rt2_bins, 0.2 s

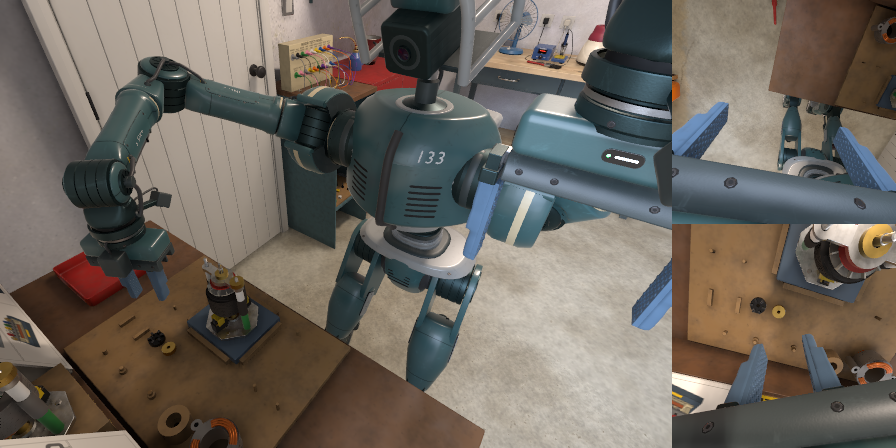R 487 -251 188, 0 0 -100, -49 87 0, 38. L 380 258 448, 0 0 -100, 0 -100 0, 110. Base. Camera 635 229 640, -65 -45 -61, -58 82 1

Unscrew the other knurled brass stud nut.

0 116 138 139 128 128 46 168 128 128 128 128 128 128 0 128 128 128
